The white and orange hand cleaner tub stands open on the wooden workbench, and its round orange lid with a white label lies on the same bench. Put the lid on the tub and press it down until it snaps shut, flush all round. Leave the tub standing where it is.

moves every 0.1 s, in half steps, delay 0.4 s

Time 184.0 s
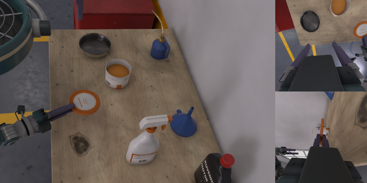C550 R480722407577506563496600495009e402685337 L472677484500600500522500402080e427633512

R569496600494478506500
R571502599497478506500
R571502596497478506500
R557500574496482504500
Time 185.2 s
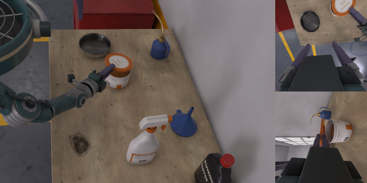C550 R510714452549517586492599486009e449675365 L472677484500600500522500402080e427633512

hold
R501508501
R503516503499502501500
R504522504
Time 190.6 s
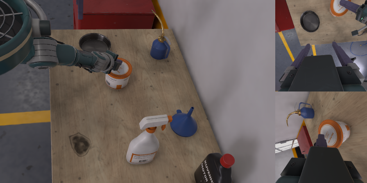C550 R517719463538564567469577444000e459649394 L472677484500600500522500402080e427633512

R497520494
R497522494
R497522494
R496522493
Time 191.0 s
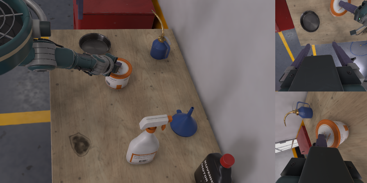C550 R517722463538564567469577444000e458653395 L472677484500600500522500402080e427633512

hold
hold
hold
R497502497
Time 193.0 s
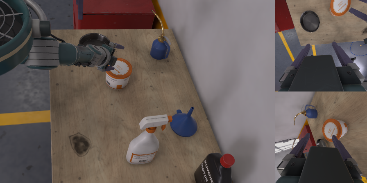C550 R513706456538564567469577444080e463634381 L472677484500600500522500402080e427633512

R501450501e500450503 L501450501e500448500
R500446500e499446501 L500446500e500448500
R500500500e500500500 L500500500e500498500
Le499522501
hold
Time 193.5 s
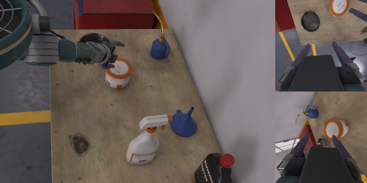C550 R513701456538564567469577444080e463631381 L472672484500600500522500402080e427630512

hold
hold
hold
hold
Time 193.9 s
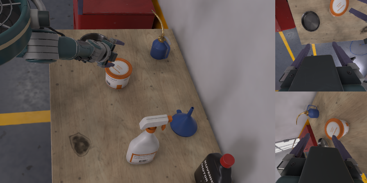C550 R513701456538564567469577444080e463629381 L472671484499600500522500402080e427628512

hold
hold
hold
hold
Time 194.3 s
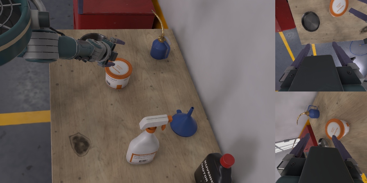C550 R513700456538564567469577444080e463628381 L472671484500600500522500402080e427627512

hold
hold
hold
hold
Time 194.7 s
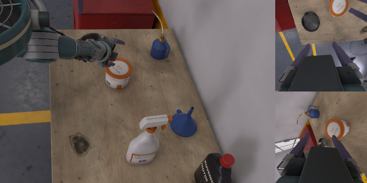C550 R513700456538564567469577444080e463628381 L472671484500600500522500402080e427627512

hold
hold
hold
hold
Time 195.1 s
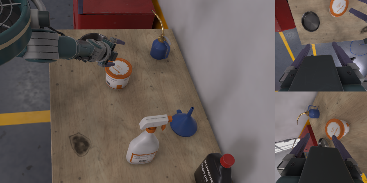C550 R513700456538564567469577444080e463628381 L472671484500600500522500402080e427627512

done
